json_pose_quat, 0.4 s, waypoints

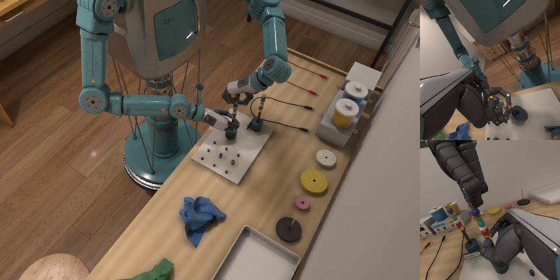R 441 -27 107, 19 84 -50, 98 -22 0, 1, tips 19 34 106, 19 55 108, 6 45 62. L 438 -36 192, 0 -1 -100, 82 57 -1, 2, tips 18 -34 106, 18 -57 108, 6 -45 63. Base. Camera 891 -759 1133, -36 47 -81, 75 66 5
{"right": {"position": [0.441, -0.027, 0.107], "rotation": [0.311, -0.676, -0.543, -0.390], "gripper": 0.001, "thumb": [0.019, 0.034, 0.106], "index": [0.019, 0.055, 0.108], "middle": [0.006, 0.045, 0.062]}, "left": {"position": [0.438, -0.036, 0.192], "rotation": [0.000, 0.462, 0.887, -0.006], "gripper": 0.002, "thumb": [0.018, -0.034, 0.106], "index": [0.018, -0.057, 0.108], "middle": [0.006, -0.045, 0.063]}, "base": [0.000, 0.000, 0.000]}

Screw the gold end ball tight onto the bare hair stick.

{"right": {"rotation": [0.312, -0.676, -0.543, -0.389], "thumb": [0.021, 0.042, 0.102], "index": [0.021, 0.048, 0.104]}, "left": {"position": [0.437, -0.036, 0.191], "rotation": [0.000, 0.585, 0.811, 0.000], "gripper": 0.003, "thumb": [0.018, -0.033, 0.106], "index": [0.018, -0.058, 0.108]}}
